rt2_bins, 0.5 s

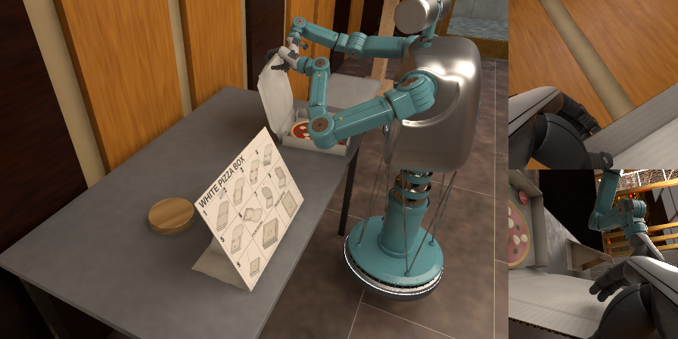R 648 -109 240, 38 52 -77, -56 79 25, 72, tips 15 3 125, 21 90 126, 4 90 125. L 635 65 322, 80 -19 -57, -58 -6 -81, 20, tips 15 -30 124, 21 -65 126, 4 -64 126. Base. Camera 86 1453 885, 34 -73 -59, -91 -40 -2

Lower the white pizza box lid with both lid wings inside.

0 128 128 128 128 128 128 63 128 128 128 128 128 128 128 128 128 106 135 143 134 131 123 167 128 132 128 128 124 128 128 124 128 128 128 128
